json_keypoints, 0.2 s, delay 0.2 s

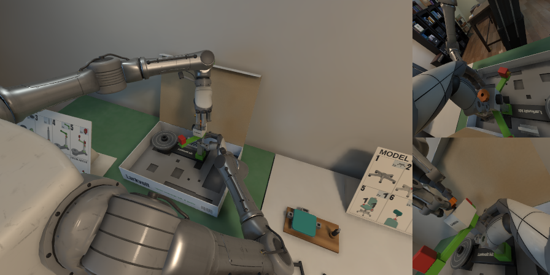R 636 -95 971, 3 97 -24, 100 -3 1, 18, tips 16 34 134, 26 68 135, 7 68 135, -11 47 60. L 634 -92 1078, 0 0 -100, 88 48 0, 42, tips 14 -22 134, 26 -79 135, 7 -80 135, -11 -44 71. Base. Camera 19 -368 1678, 65 26 -72, 39 -92 2
{"right": {"points": [632.4, -211.1, 999.4, 617.4, -94.0, 970.8, 655.4, -95.2, 971.1], "thumb": [15.8, 33.8, 133.6], "index": [26.1, 68.0, 134.6], "middle": [7.5, 67.9, 134.9], "ring": [-10.9, 46.9, 60.3]}, "left": {"points": [634.5, -92.0, 1198.4, 661.2, -77.5, 1078.3, 607.1, -107.1, 1078.5], "thumb": [13.8, -21.8, 134.1], "index": [25.9, -79.2, 135.3], "middle": [7.0, -80.0, 135.5], "ring": [-10.6, -43.8, 71.3]}, "base": [0.0, 0.0, 0.000]}

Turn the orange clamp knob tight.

{"right": {"points": [632.6, -211.7, 999.9, 624.9, -94.8, 971.3, 648.4, -95.6, 971.5], "thumb": [16.8, 64.8, 120.6], "index": [24.0, 54.9, 129.9], "middle": [5.7, 53.0, 128.6], "ring": [-10.9, 46.9, 60.4]}, "left": {"points": [635.6, -90.7, 1198.1, 659.9, -71.4, 1078.1, 611.6, -110.2, 1078.1], "thumb": [14.1, -21.4, 134.2], "index": [25.9, -79.3, 135.3], "middle": [7.0, -80.3, 134.6], "ring": [-10.6, -43.8, 71.4]}}
